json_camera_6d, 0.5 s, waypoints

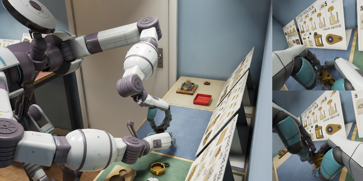R 110 212 1227, 8 6 99, 100 -4 -8, 29, tips 22 32 153, 29 82 155, 6 82 154. L 106 161 1207, 8 90 42, -91 24 -34, 20, tips 22 -37 153, 34 -77 154, 8 -77 153. Camera 726, -5 -91 -40
{"right": {"position": [0.110, 0.212, 1.227], "rotation": [-0.039, -0.997, 0.064, 0.996, -0.044, -0.082], "gripper": 0.029, "thumb": [0.022, 0.032, 0.153], "index": [0.029, 0.082, 0.155], "middle": [0.006, 0.082, 0.154]}, "left": {"position": [0.106, 0.161, 1.207], "rotation": [0.407, 0.357, -0.841, -0.910, 0.242, -0.337], "gripper": 0.020, "thumb": [0.022, -0.037, 0.153], "index": [0.034, -0.077, 0.154], "middle": [0.008, -0.077, 0.153]}}

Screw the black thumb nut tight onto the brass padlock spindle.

{"right": {"position": [0.109, 0.211, 1.227], "rotation": [-0.037, -0.997, 0.064, 0.996, -0.042, -0.081], "gripper": 0.015, "thumb": [0.026, 0.065, 0.142], "index": [0.029, 0.059, 0.147], "middle": [0.006, 0.073, 0.151]}, "left": {"position": [0.107, 0.162, 1.207], "rotation": [-0.560, 0.370, -0.741, -0.824, -0.156, 0.545], "gripper": 0.004, "thumb": [0.023, -0.049, 0.150], "index": [0.033, -0.072, 0.152], "middle": [0.009, -0.072, 0.151]}}
